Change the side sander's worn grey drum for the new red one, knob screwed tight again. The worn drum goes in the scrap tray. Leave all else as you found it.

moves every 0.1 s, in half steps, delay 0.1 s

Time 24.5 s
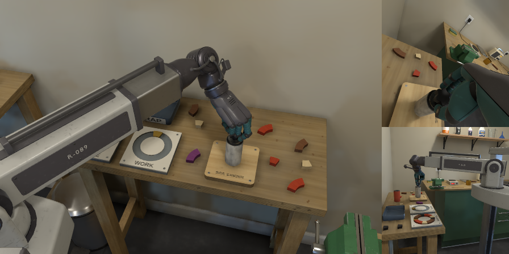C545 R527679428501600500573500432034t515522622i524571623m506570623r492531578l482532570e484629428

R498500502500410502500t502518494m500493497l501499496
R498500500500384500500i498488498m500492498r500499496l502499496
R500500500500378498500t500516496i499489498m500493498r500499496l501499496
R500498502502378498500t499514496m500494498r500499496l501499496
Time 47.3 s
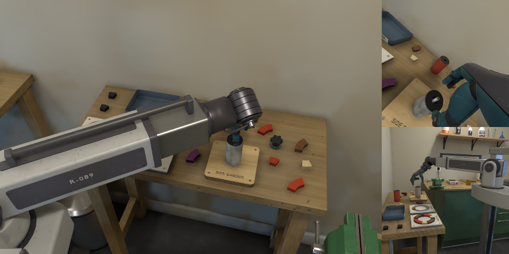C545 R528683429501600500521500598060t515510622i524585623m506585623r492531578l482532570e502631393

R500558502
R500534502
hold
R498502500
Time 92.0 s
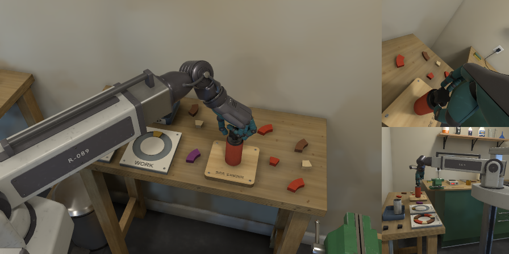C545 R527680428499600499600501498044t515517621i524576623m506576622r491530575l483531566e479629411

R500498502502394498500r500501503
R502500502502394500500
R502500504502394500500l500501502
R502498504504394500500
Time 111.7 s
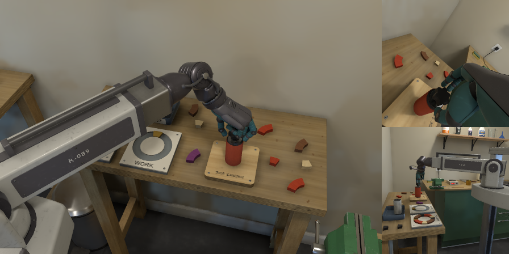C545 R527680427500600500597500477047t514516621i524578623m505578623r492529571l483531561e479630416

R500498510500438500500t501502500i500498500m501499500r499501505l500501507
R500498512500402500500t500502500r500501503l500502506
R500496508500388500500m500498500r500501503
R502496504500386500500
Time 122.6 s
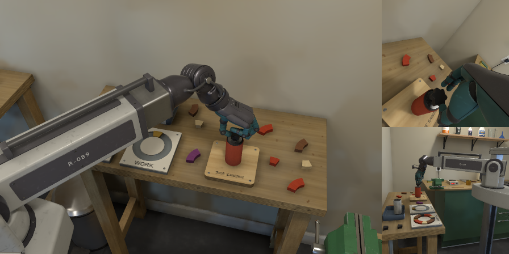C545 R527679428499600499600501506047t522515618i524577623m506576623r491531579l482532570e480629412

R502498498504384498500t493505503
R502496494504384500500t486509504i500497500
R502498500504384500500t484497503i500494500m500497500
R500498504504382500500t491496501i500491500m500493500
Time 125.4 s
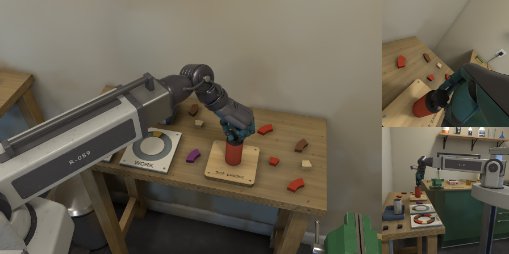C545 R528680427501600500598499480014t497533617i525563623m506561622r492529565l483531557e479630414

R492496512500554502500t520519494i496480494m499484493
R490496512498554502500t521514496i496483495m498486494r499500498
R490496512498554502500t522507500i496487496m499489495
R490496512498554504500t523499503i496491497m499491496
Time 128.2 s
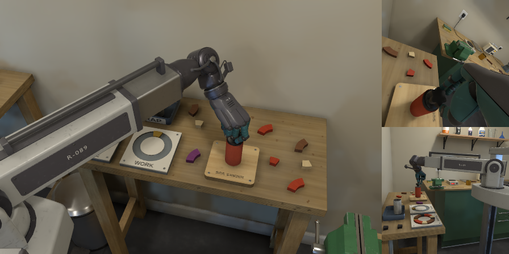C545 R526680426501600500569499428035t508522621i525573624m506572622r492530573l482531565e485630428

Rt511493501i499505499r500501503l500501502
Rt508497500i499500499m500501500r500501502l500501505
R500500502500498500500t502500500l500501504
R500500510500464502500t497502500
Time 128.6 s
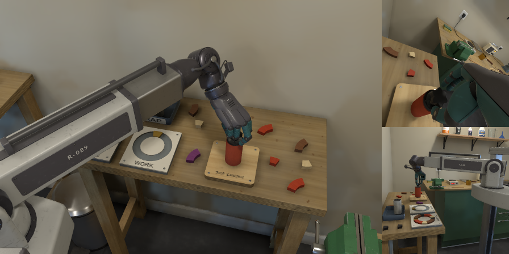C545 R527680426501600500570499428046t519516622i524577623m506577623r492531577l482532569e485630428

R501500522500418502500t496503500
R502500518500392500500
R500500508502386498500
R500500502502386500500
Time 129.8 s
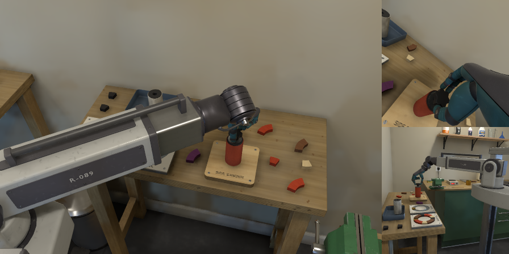C545 R527680429501600500529500596034t515519622i524568623m506568623r492532578l482532570e499630393

R500500502500500502500t502527492i499493497m500493496r500499496l501499498
R498500500500516502500t504541483i498484494m499485492l501499496
R498498502500538500500t505543480i497479494m499480491r500499496l502499496
R500498504500550500500t506543479i497478493m499479490r500499496l502499496
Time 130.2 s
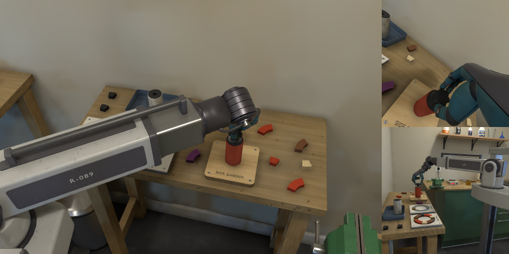C545 R527680429500600500535500594029t514523621i524567622m506568622r492531575l483531567e499630393

R500498504500552500500m499478490r500499496l501500496
R500498502500552500500t512543479r500499496l501499496
R500498502498554500500i496482494m497477490r500499496l501499496
R500498502498554500500t517543478m496477489r500499496l501500497
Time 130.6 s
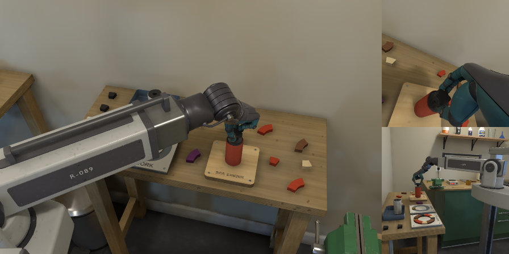C545 R527680429499600500567500574027t506524621i525564622m509568622r492530571l484530562e490630395

R498498502500554498500t520542479i496482494r500499496l500500498
R498498502500554498500t522542479i496481494m498479490r500499496l500501498
R498498502498554500500t525541478i495481493m500481491r500500496
R498498502498554500500
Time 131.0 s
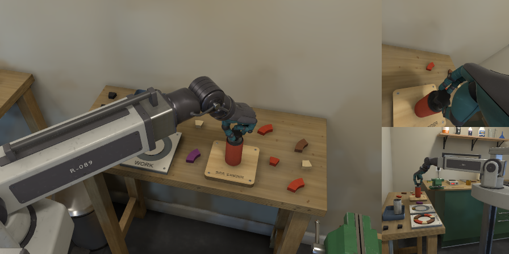C545 R527680429500600501589500545022t499528619i526563622m507566622r492528567l483530558e483630400

R498498500498556500500t530539479m499479490r500500497l500500499
R498498498496558500500i495483494m500480491
R496498500496558502500
R492496508498556502500t520533485i497484495m496484493
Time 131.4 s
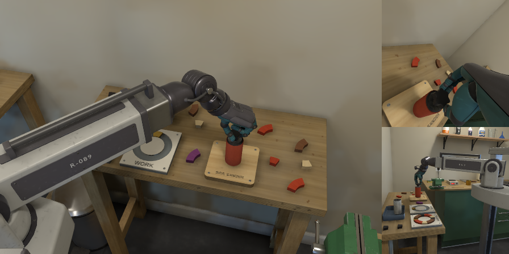C545 R528680427500600501600500503016t502532619i524565622m507560620r492528564l483531556e480630409

R492496516498556500500t516530486i498484495m498490495r499501498
R494496516498556500500t517526488i498485495m499492496
R494496514498554502500t519522491i497486496
R494496514498554502500t520516493m501491496r500500499
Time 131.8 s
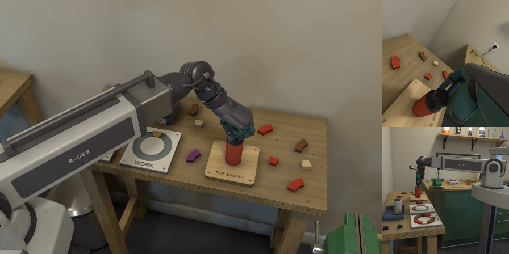C545 R528680427501600501595499469007t496541615i525564622m505562620r492529564l483531556e479630416

R494496514498554502500t521514495i497487496
R492498512498554502500t522511497i497488497m500491496
R492498514498552502500t522508498i497489497m499491496
R492498514498536504500t520503500i497489497m499492496
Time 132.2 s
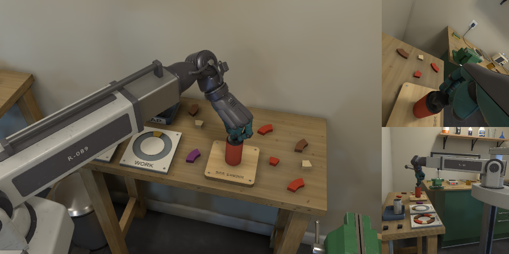C545 R528680427501600500577499436000t498550611i524566622m506564621r492529564l483531556e483630426

Rt518506501i498483496m499484495
R496504516500504502500t516506500i497479495m499481493
R496504516
Rt514500502i497482495m499484493
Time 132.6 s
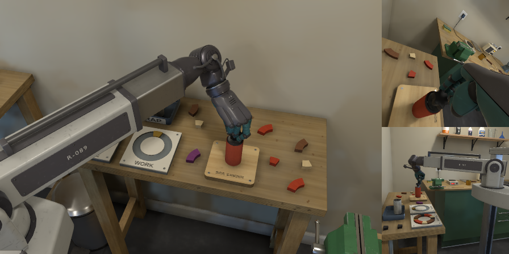C545 R528679427501600499569499427000t508558609i523564623m506564623r492529564l483531556e486630430

R498500504500500500500t508490507i499487497m500488496
Rt505489507i499488497m500489496
hold
Rt504494505i499487496m499486495
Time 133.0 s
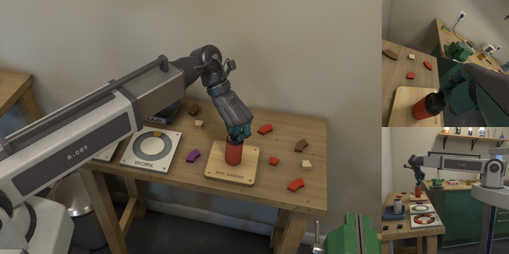C545 R528679427502600499568498427000t512556610i523562623m506563623r492529564l483531556e486630430

R498500502500500500500
hold
Rt504496504m500488495
R496502506
hold
R498500502500500500500
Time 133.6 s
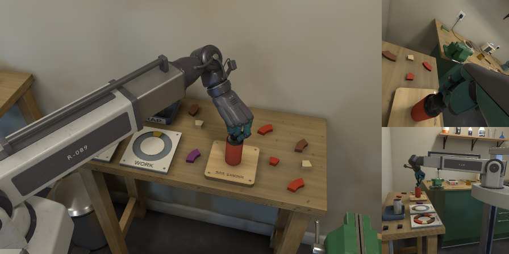C545 R529678426503600499568498426000t514554613i525559622m506561623r492529564l483531556e487629429

hold
Rt503498502
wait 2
Rt502495503i498495499m500493496r500500501l500500502
Rt501483506i499505501m500503499r500500503l501499505
Rt501470508i501515501m500514500r499501510l500500508
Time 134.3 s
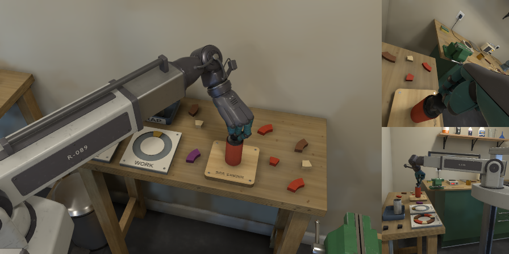C545 R529678426503600499567497426000t514553614i524557622m506559623r492529564l483531556e487629429

Rt500467508i500514501m500517500r499501508l500502511
Rt499466506i500513500
Rt499467505m500505500r500501503l500501505
Rt499468504r500501503l500501504
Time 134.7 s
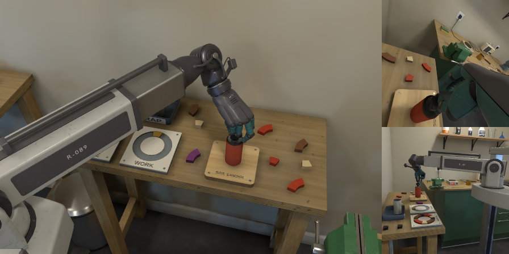C545 R529677426504600500567497426027t517533618i524574623m507576623r491530575l482532567e487628429

Rt498470504l500501502
Rt498472503r500501501l500501502
Rt497474503
Rt497475502
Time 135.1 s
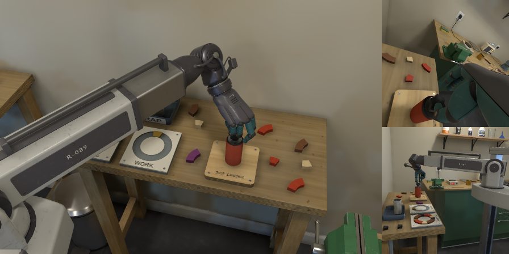C545 R529677426503600500567498426040t517522620i524576623m507576623r491531578l482532570e487628429

Rt497477501
Rt497479501
Rt498482500
Rt498484500
Rt498487499
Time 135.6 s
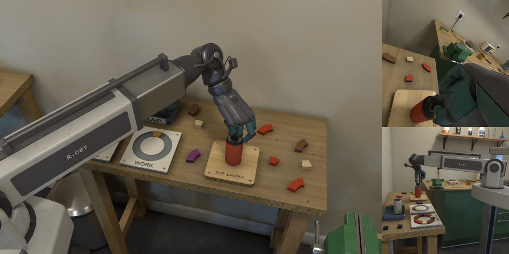C545 R529677426503600501567498426043t516518620i524576623m507576623r492532578l482532570e487628429

Rt498488500
hold
hold
hold
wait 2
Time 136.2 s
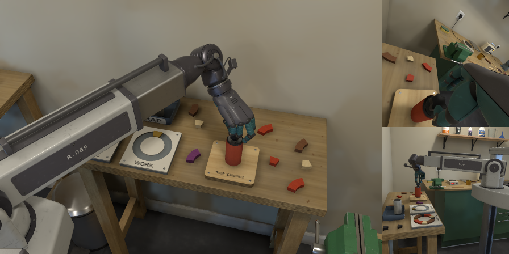C545 R529677426503600500567498426044t516517617i524576623m507576623r492532578l482532570e487628429

hold
hold
Rt497489501
hold
Rt497489502
hold
hold
R496510504
Rt497489501
hold
hold
Rt497490502
hold
hold
hold
hold
Rt496490501
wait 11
R492512510498466506500
R486518520498420508500
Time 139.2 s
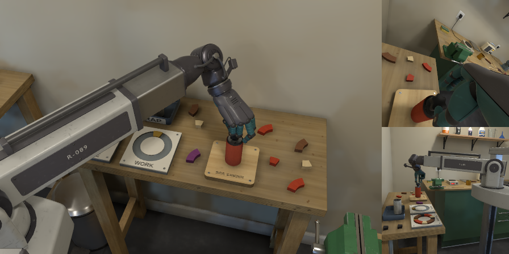C545 R529677426503600500569498428044t515517617i524576623m507576623r492532578l482532570e487628429

R486518518498394504500t497492502
R492506508500386500500t502506503
R498502502500386500500t503510503
R500500500502384498500t503509502
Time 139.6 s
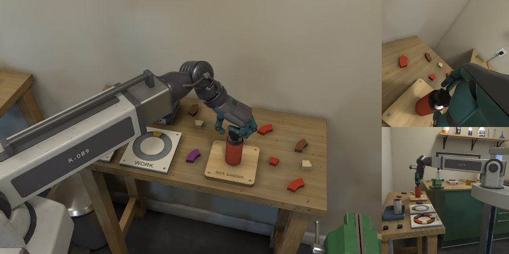C545 R527680429499600499600501504047t514514621i524576623m506576623r492532578l482532570e480630411

R500500500502384498500
R500500500502386498500t501498500
R500500502502386500500t500499500i500497500m500496500
R502498504502386500500t500503500i500493500m500493500
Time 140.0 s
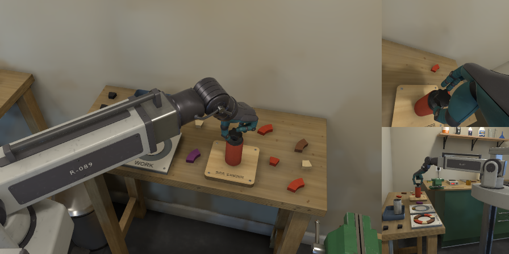C545 R527680429500600499572501569044t515517621i524576623m506576623r492532578l482532570e485630398

R502498504504412500500t500508500i500491500m500490500
R500498502504454500500t500510500i500490500m500490500
R498500502502484502500t500498500m500495500
Rt499501499i500501500m500499499
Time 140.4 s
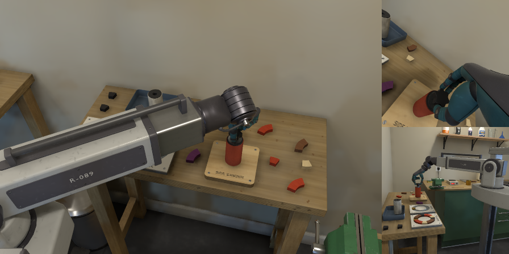C545 R527680429501600500530500595032t516520622i524567623m507567624r492532578l482532570e499630393

R498502502500512500500t501520494i499492498m499490496r500499497l501500499
R498500500500534500500t503538486i498484495m499483492r500499496l501499496
R498500500500546500500t505545479i497478493m499478489r500499496l502499496
R500500502500550500500m499477489r500499496l502499496
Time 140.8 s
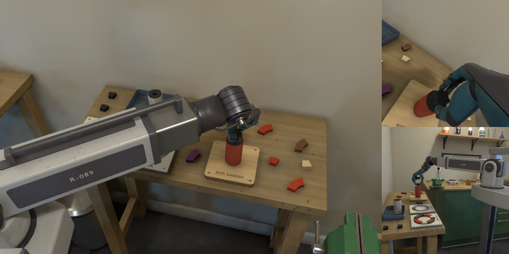C545 R527680429500600500544500590029t512522621i524565623m507567623r492531576l482532567e497630393

R500500502500552500500t510544479i496479493m497474488r500499496l502500496
R500500502498552500500t513543479m495473487r500499496l501499496
R498500500498552500500t517544478r500499496l501499496
R498500500498552500500t519543478m495472486r500499496l500499496
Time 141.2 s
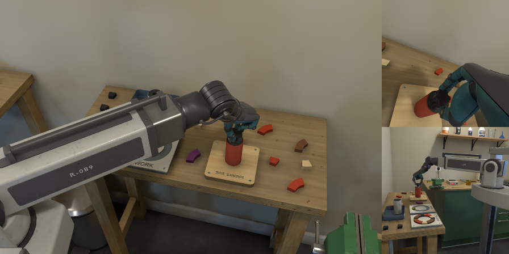C545 R527680429500600500573500568026t505524620i525563622m508566623r492530571l484531562e488630396

R498500500498554500500t522542478i495480493m498475487r500499496
R498498502498554500500t524542478r500499496
R498498502498554498500t527541478i495478492r500500496l500501499
R498498500498556500500
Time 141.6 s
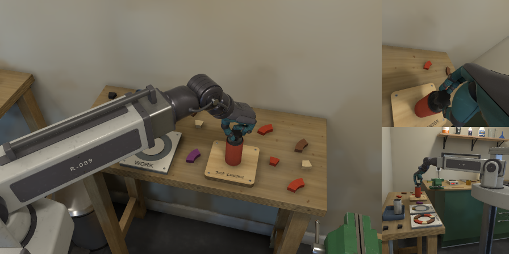C545 R528680429500600501593500537022t498527619i524563622m506565623r492528567l483530558e482630402

R496498498498556500500t531537482i496481493m499478489r500500497l500501499
R494498500498558500500t532532485i495483494m499481491r500500497
R490498510498556500500t517525491i497486496m502488495
R492498518498556502500t514519493i497487496m503496498
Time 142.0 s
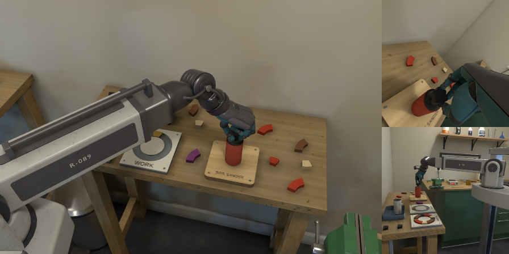C545 R528680426501600501600499499013t503532619i524565623m504555619r492529564l483531557e479630408

R494498518500554502500t514516495i498488497m501496498
R494496518500554502500t516513496i497489497m500495498
R492496518500554502500t518511497
R492498518498554502500i497490497
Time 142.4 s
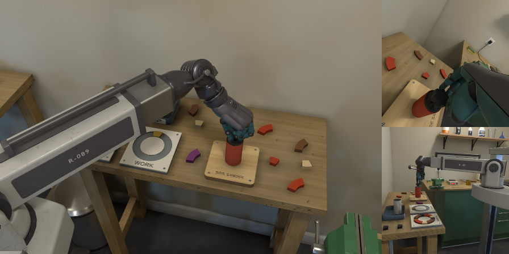C545 R528680427501600500591499458011t496537616i525565623m506561621r492529564l483531556e481630420

R492500518498554502500t520509499i498489497
R494498518500552502500
R494498520500540502500t520512498i498482496m499484495
hold
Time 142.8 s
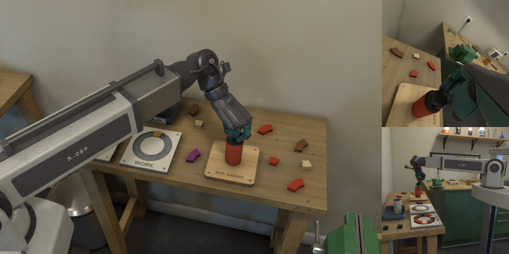C545 R527680426501600500573499431005t496543614i524564622m506562622r492529564l483531556e484630427

hold
Rt518499503i496486497m501488496
Rt512491506i497488497m501490496
R500500520t511490506i497490498m500492496r499500500l500500502
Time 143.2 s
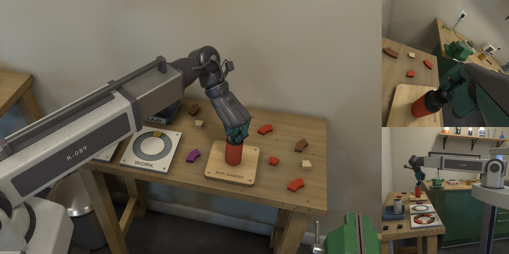C545 R527679426501600499569498427000t500550612i525565623m506562624r492529564l483531556e485630430

R498496518t511487507i498495499m500496497r500500504l501499505
R498496518t510484509i499498500m501501499r499502510l500500509
R498496518t510479509i500503500m501506499r500501508l499501512
R498498518502500502500t512471509i500509500m501509499l499502509
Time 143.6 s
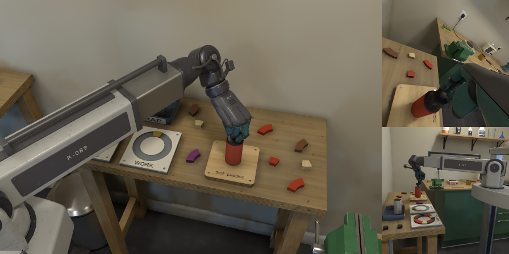C545 R527679427501600499569499428001t499549613i524566623m506565624r492529572l483530563e486630430

Rt521463509i500514500m500512499r500501503
Rt524459506i499512498m500512499r500501503
Rt524465502i500506499m500508500l501501502
Rt507490499i500501499m500503500
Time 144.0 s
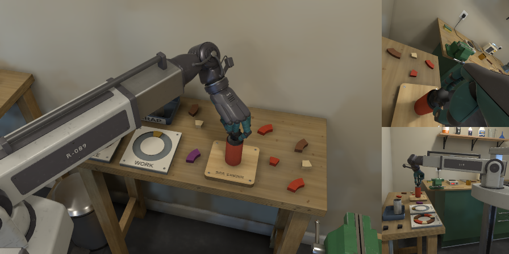C545 R527679429500600500569500428059t521506622i524580623m506580622r492531577l482532570e486629431

Rt495508500i500499500m500500501
Rt491513501m500499500
hold
Rt498504500
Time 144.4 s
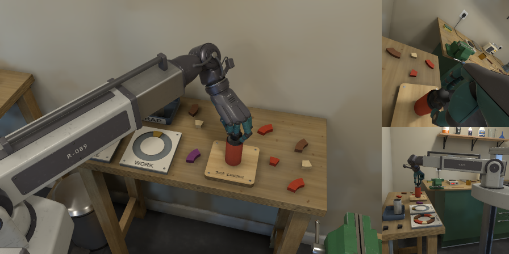C545 R527679429500600500569500428051t516513622i524579623m506579623r492531578l482532570e486629431

hold
hold
Rt500498500i500502500m500502500
R500490502t500495500i500505500m500505500
R500474502t500492500i500508500m500508500
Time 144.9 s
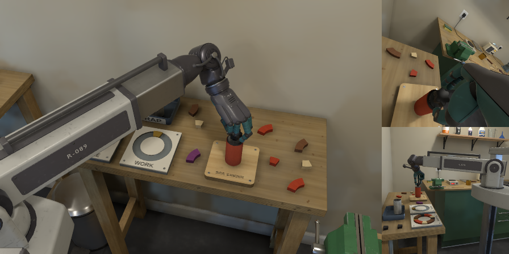C545 R527679429500600500569500428051t515515622i524580623m506580623r492531578l482532570e486629430

R498452502500496500500t500490500i500510500m500510500
R494432500500494500500t500489500i500510499m500511500
R488424496500486500500t500489500i500510498m500511500
R480428492500476500500t500489500i500510498m500511500
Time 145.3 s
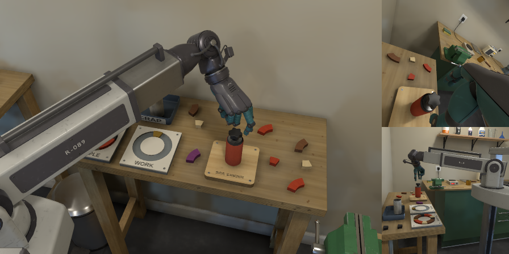C545 R526667428500600500571500430075t515502622i524593622m506593623r492531578l482532570e485621430

R476434489500472500500t500489500i500509497m500510500
R476440489500470500500i500506498m500507500
R482452492500476500500
R486466494500482500500
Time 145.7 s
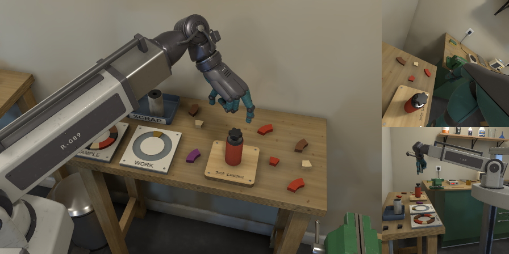C545 R522653426500600500584500446093t515490622i524603619m507604623r492531578l482532570e478609423

R492480498500490500500
hold
hold
hold
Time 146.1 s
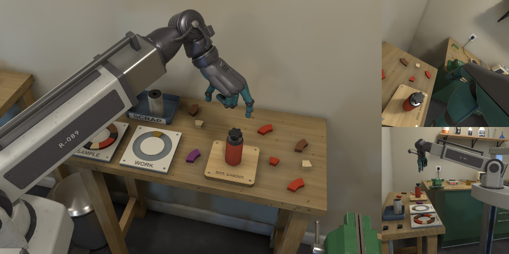C545 R520650425500600500587500451093t515490622i524603619m507605623r492531578l482532570e476605420

hold
hold
R500500504
hold
hold
R498500504
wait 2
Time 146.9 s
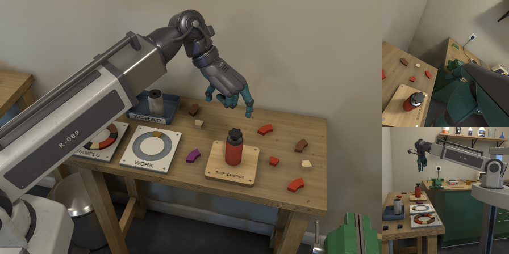C545 R520650425500600500587500451093t515490622i524603619m507605623r492531578l482532570e476605420

hold
hold
hold
hold
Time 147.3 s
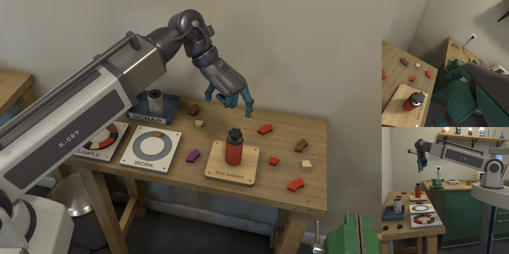C545 R520650425500600500587500451093t515490622i524603619m507605623r492531578l482532570e476605420

hold
hold
hold
hold
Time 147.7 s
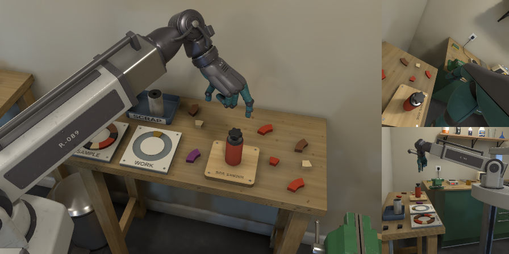C545 R520650425500600500587500451093t515490622i524603619m507605623r492531578l482532570e476605420

done
